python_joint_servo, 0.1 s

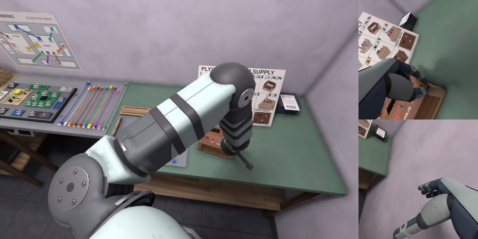R joints 166 -1 -85 100 -79 -37 -11, 331 -456 549, 0 0 -100, 100 0 0, 81, tips 13 -10 103, 18 89 104, 3 90 105, -11 90 102. L joints 111 -11 13 100 20 26 18, 529 112 95, 2 1 -100, -100 -7 -2, 0, tips 9 -31 105, 21 -45 105, 6 -37 61, -8 -35 55. Torso joints 838. Base. Head 43 52. Camera 107 48 764, 45 43 -79, 69 -73 0
right.servo_j([2.890, -0.025, -1.487, 1.746, -1.373, -0.650, -0.187])
right.gripper.move(0.081)
right.move_thumb(0.013, -0.010, 0.103)
right.move_index(0.018, 0.089, 0.104)
right.move_middle(0.003, 0.090, 0.105)
right.move_ring(-0.011, 0.090, 0.102)
left.servo_j([1.944, -0.185, 0.222, 1.750, 0.350, 0.446, 0.316])
left.gripper.move(0.000)
left.move_thumb(0.009, -0.031, 0.105)
left.move_index(0.021, -0.045, 0.105)
left.move_middle(0.006, -0.037, 0.061)
left.move_ring(-0.008, -0.035, 0.055)
torso.move(0.838)
base.move(0.000, 0.000, 0.000)
head.move(0.757, 0.906)

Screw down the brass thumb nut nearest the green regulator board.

right.servo_j([2.890, -0.026, -1.487, 1.746, -1.372, -0.649, -0.186])
left.servo_j([1.943, -0.182, 0.217, 1.746, 0.348, 0.447, 0.311])
left.gripper.move(0.001)
left.move_thumb(-0.001, -0.028, 0.104)
left.move_index(0.027, -0.051, 0.106)
left.move_ring(-0.008, -0.035, 0.054)
